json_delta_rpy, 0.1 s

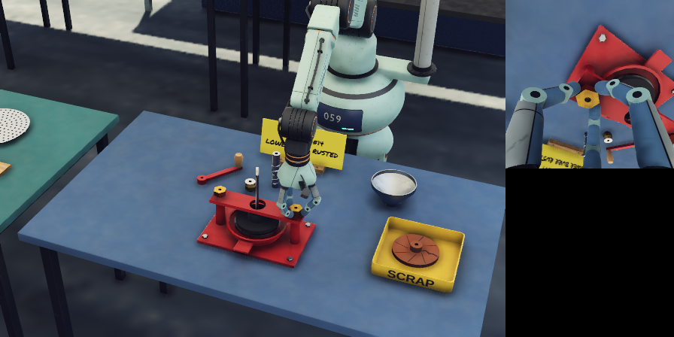R 628 37 900, 0 -1 -100, 3 -100 1, 28, tips 0 -23 145, 18 6 145, -15 18 146. Base. Camera 2041 475 2047, -77 -30 -57, -36 93 0

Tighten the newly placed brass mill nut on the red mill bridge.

{"arm": {"position": {"x": -0.3, "y": 0.0, "z": 1.6}, "grip": 0.27, "thumb": {"thumb_x": 0.0, "thumb_y": -8.7, "thumb_z": 0.6}, "index": {"index_x": 8.8, "index_y": 5.6, "index_z": 0.9}, "middle": {"middle_x": -8.2, "middle_y": 3.6, "middle_z": 0.2}}}
